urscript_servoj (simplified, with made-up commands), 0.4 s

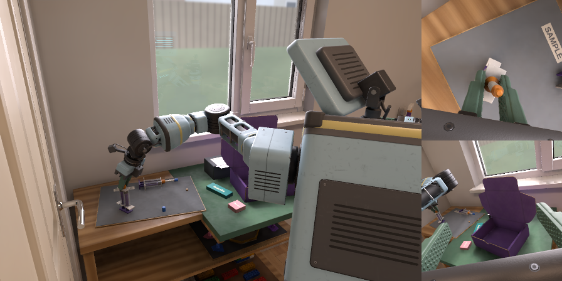R joints 69 17 -5 139 -99 78 5, 395 -67 1179, 28 96 -7, 96 -28 -4, 110. L joints 128 39 93 101 -74 -65 121, 100 794 924, 2 43 -90, 100 -6 0, 18. Torso joints 389. Base. Camera -729 179 1484, 89 29 -36, 31 -95 1
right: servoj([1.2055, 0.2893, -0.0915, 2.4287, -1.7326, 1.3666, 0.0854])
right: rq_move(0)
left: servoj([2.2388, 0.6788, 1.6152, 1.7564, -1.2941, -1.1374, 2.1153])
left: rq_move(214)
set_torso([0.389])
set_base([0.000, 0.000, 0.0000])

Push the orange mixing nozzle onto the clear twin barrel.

right: servoj([1.2111, 0.2877, -0.0958, 2.4283, -1.7365, 1.3673, 0.0896])
left: servoj([2.2374, 0.6834, 1.6258, 1.7546, -1.2945, -1.1372, 2.1131])
left: rq_move(254)
set_base([0.000, 0.000, 0.0001])
